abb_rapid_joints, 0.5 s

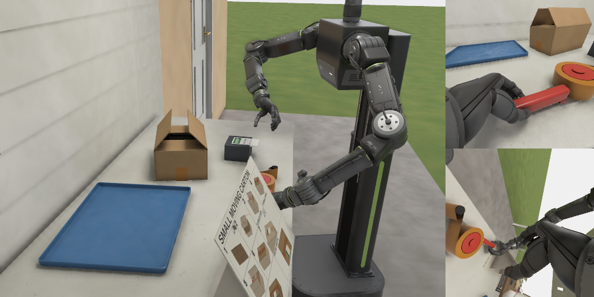R joints 72 29 -102 110 -74 22 71, 380 109 233, 43 66 -62, -84 54 -1, 56, tips 13 5 104, 18 73 105, 3 73 105, -11 74 102, -23 76 91. L joints -4 57 -25 74 128 -38 -45, 398 359 35, -8 -60 -80, -99 14 0, 19, tips 13 -22 105, 18 -53 105, 3 -53 106, -10 -53 102, -23 -51 92. Torso joints 824. Base. Camera 685 1495 746, -10 -91 -40, -99 10 1
T_ROB_R: MoveAbsJ [71.7,28.6,-101.5,109.6,-74.4,22.1,70.7], vmax, fine, tool0;
T_ROB_R: g_MoveTo 55.9;
T_ROB_R: Set_thumb [12.6,4.6,104.4];
T_ROB_R: Set_index [18.1,72.9,105.2];
T_ROB_R: Set_middle [3.3,73.4,105.0];
T_ROB_R: Set_ring [-10.6,73.5,102.3];
T_ROB_R: Set_little [-22.9,75.6,91.5];
T_ROB_L: MoveAbsJ [-4.3,56.7,-25.2,73.9,128.2,-37.7,-45.4], vmax, fine, tool0;
T_ROB_L: g_MoveTo 18.6;
T_ROB_L: Set_thumb [12.5,-21.6,104.8];
T_ROB_L: Set_index [17.7,-52.7,105.5];
T_ROB_L: Set_middle [3.2,-53.1,105.6];
T_ROB_L: Set_ring [-10.4,-53.0,102.2];
T_ROB_L: Set_little [-23.5,-50.8,91.7];
Set_torso [823.8];
Set_base [0.0,0.0,0.0];

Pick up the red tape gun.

T_ROB_R: g_MoveTo 55.8;
T_ROB_R: Set_thumb [12.7,4.7,104.4];
T_ROB_R: Set_index [18.0,72.9,105.1];
T_ROB_R: Set_middle [3.4,73.2,104.9];
T_ROB_R: Set_ring [-10.5,73.2,102.2];
T_ROB_R: Set_little [-23.3,75.3,91.9];
T_ROB_L: MoveAbsJ [-4.2,57.7,-25.6,75.2,127.9,-37.3,-44.1], vmax, fine, tool0;
T_ROB_L: g_MoveTo 1.0;
T_ROB_L: Set_thumb [17.6,-61.4,85.8];
T_ROB_L: Set_index [16.8,-34.0,97.3];
T_ROB_L: Set_middle [4.2,-41.4,100.6];
T_ROB_L: Set_ring [-10.4,-46.1,99.7];
T_ROB_L: Set_little [-23.4,-49.1,91.7];
Set_base [0.0,-0.1,0.0];
